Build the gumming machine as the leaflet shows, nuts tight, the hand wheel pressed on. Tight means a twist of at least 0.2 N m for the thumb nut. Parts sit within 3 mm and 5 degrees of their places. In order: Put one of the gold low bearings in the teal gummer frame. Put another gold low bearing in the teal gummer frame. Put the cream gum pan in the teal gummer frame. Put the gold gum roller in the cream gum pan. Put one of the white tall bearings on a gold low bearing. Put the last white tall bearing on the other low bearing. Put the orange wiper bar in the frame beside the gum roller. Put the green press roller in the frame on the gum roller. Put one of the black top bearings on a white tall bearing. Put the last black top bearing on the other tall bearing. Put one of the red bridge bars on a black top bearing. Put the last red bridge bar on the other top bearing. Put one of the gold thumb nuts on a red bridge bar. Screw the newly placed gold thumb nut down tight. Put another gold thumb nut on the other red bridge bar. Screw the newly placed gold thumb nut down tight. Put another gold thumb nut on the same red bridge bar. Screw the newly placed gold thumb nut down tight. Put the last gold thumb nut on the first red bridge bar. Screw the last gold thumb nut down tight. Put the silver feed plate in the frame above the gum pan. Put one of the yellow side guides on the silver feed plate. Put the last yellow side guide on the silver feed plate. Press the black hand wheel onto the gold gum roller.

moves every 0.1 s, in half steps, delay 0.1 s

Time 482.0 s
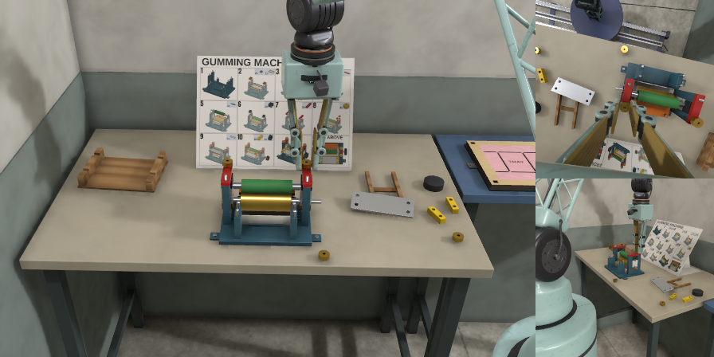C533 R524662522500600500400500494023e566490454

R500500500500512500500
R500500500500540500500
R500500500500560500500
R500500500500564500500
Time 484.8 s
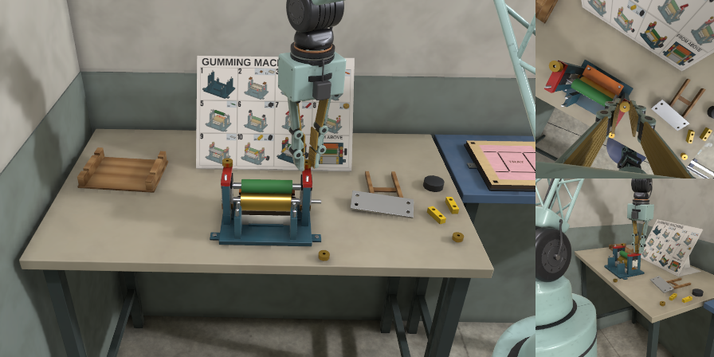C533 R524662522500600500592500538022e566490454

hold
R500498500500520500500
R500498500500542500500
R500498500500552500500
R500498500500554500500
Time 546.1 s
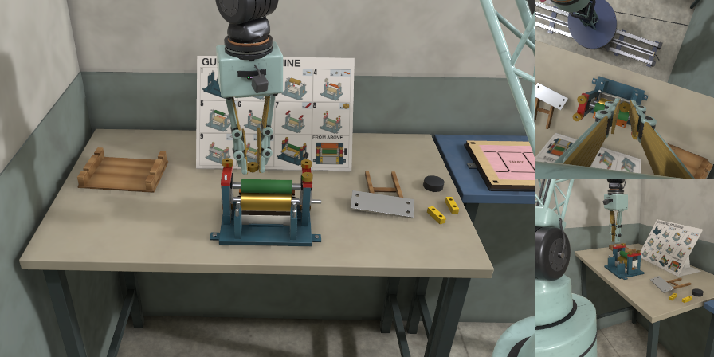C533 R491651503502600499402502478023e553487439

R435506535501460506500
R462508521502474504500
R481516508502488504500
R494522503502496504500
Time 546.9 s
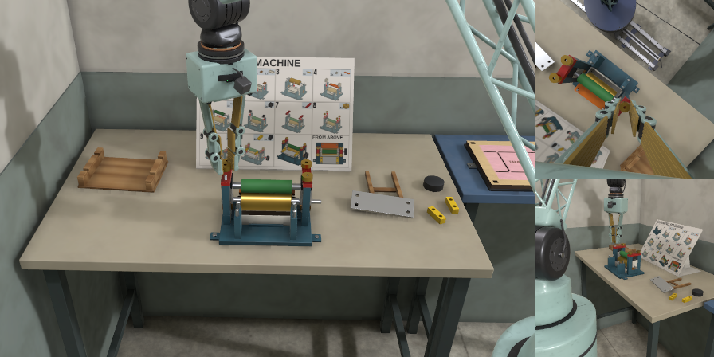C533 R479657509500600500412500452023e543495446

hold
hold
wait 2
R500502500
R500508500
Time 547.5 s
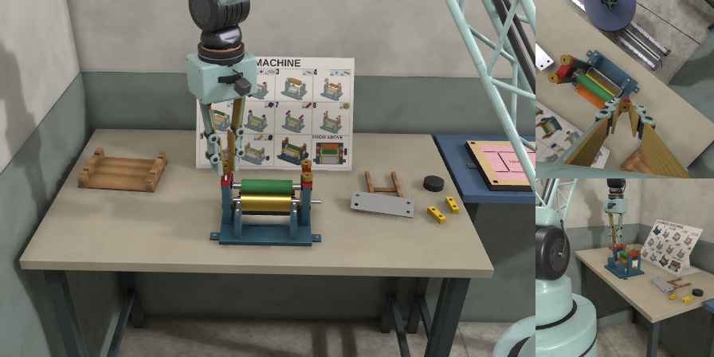C533 R479658509500600500412500452023e543496446

R500512500
R500510500
R500508498
R500510500
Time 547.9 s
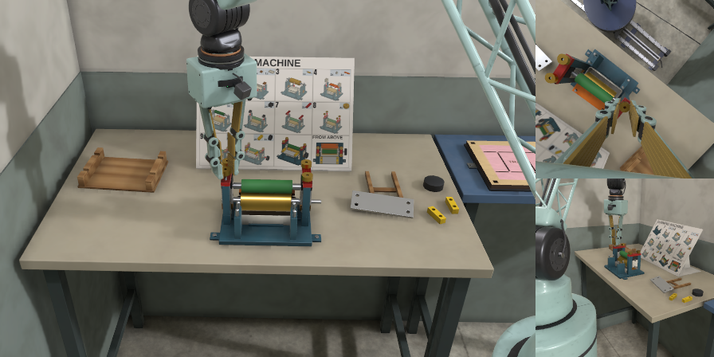C533 R479660509500600500412500452023e542497447

R500510500
R500508500
R500500500
hold
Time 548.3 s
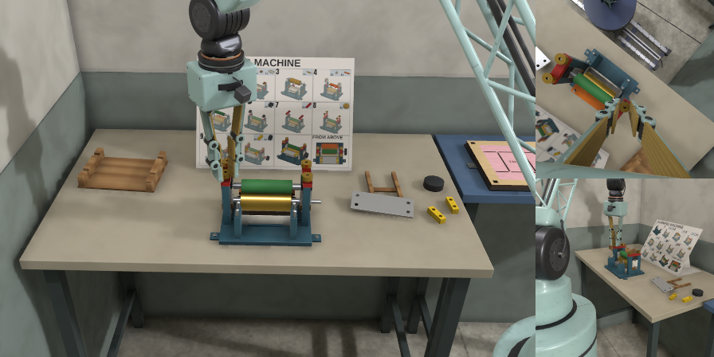C533 R479661509500600500412500452023e541497448

hold
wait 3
R500500500500506500500
R500500500500534500500
R500500502500564500500
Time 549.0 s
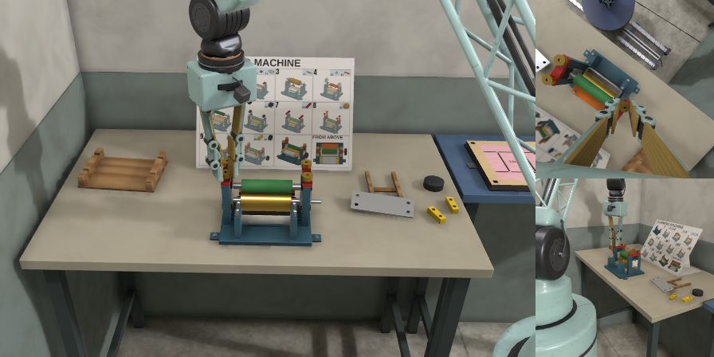C533 R479661509500600500410500457023e541497448

R500502502500578500500
R500502500500580500500
R500502500500578500500
R502502500500578500490
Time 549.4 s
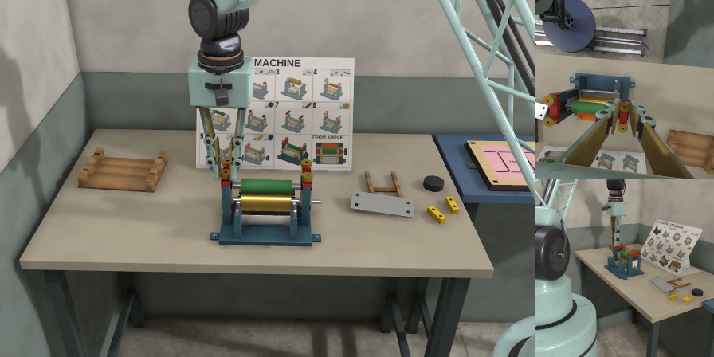C533 R479661509500600500401500515023e541497448

R502502500500578500500
R502502500500578500500
R500502500500580500500
R500502500500580500500
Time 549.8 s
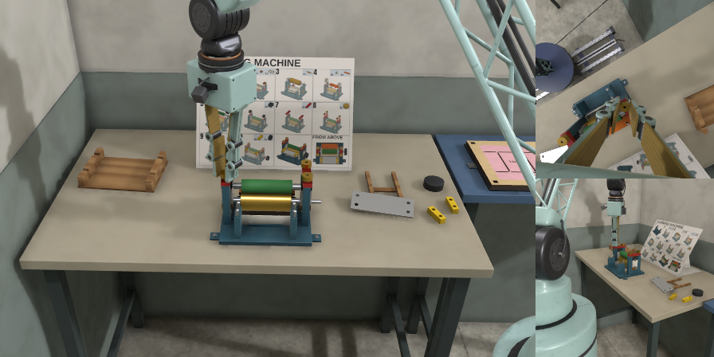C533 R479661509500600500427500569023e541497448

R500502500500578500500
R500502500500578500500
R500502500500578500500
R500502500500578500500
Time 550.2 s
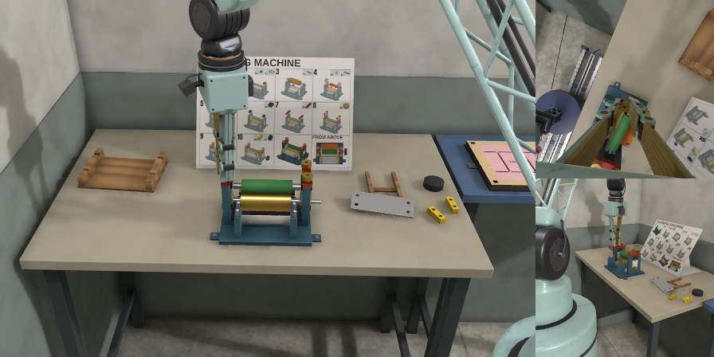C533 R479661509500600500480500598022e541497448

R500502500500580500500
R500502500500580500500
R500502500500578500500
R500502500500578500500
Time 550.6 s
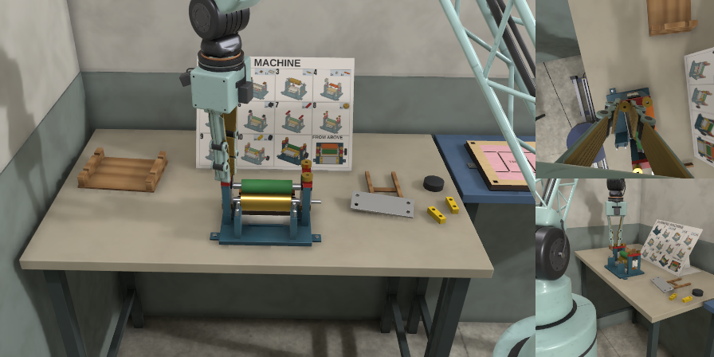C533 R479661509500600500541500591022e541497448

R500502500500578500500
R500502500500578500500
R500502500500580500500
R500502500500580500500
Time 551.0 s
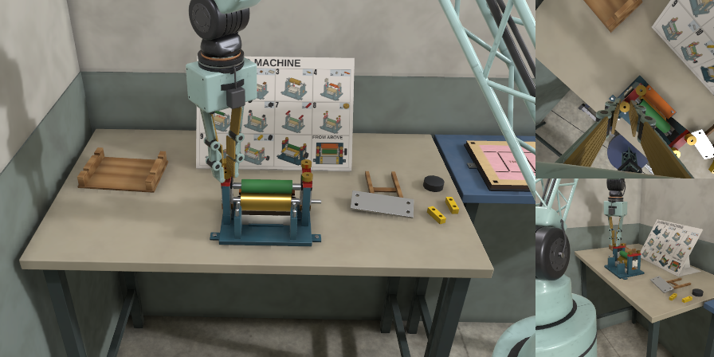C533 R479661509500600500586500551022e541497448

R500502500500578500500
R500500500500578500500
R500500500500578500500
R500500500500578500500
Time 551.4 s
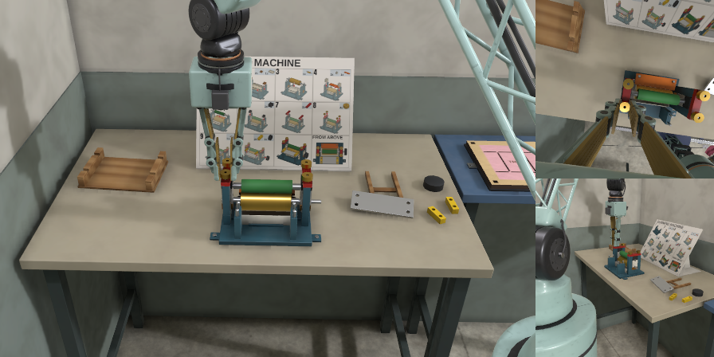C533 R479661509500600500600500492022e541497448

R500502500500580500500
R500500500500580500500
R500500500500578500500
R502500500500578500500
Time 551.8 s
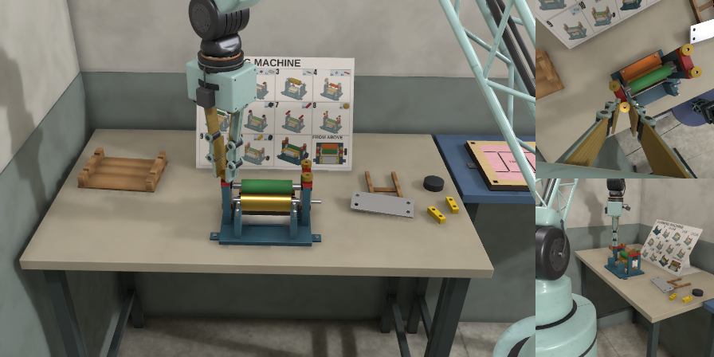C533 R479661509500600500577500436022e541497448

R502500500500578500500
R500500500500578500500
R500500500500580500500
R502500500500580500500
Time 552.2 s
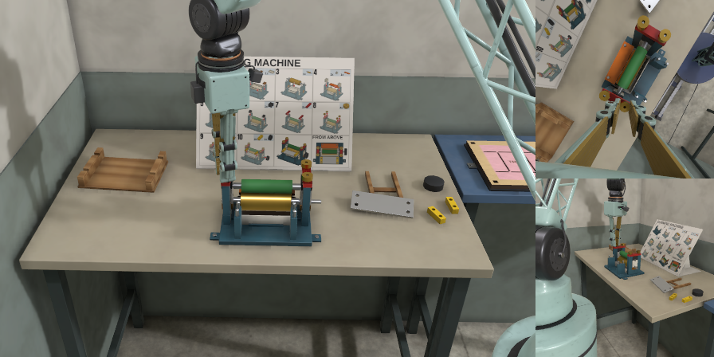C533 R479661509500600500527500404022e541497448

R502500500500578500500
R502500500500578500500
R500500500500580500500
R500500500500560500510
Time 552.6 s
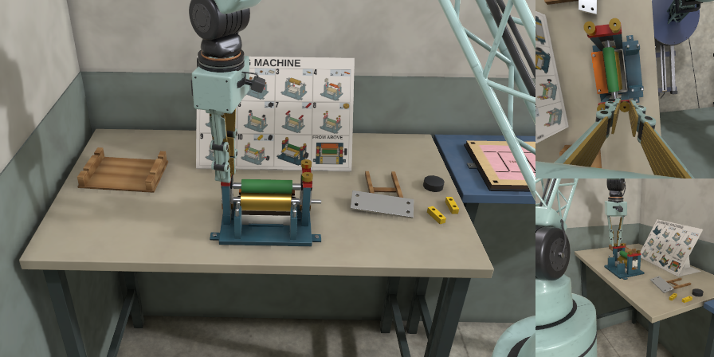C533 R479661509500600500466500406022e541497448

R502498500500498500500
R502498500500444500500
R500500500500422500500
R498500500500420500500
